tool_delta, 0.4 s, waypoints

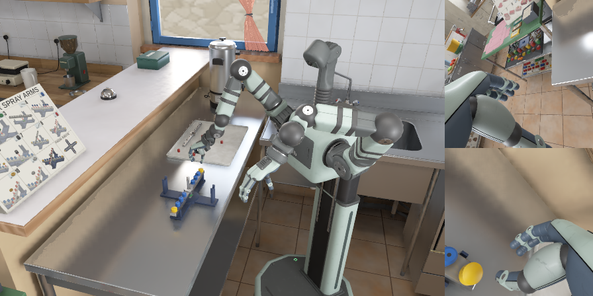R -120 913 1518, -1 100 0, -90 -1 44, 33, tips 13 16 105, 20 62 106, 5 62 106, -8 34 55. L 102 651 903, 0 100 0, 90 0 43, 81, tips 13 10 103, 18 -89 104, 3 -89 105, -11 -90 102. Base. Camera 1005, 0 49 87, 100 0 0

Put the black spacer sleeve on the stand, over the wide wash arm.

R352561495500500500502t499499500i500500500m500501500r500500499 L502500500500500500500 B500500500
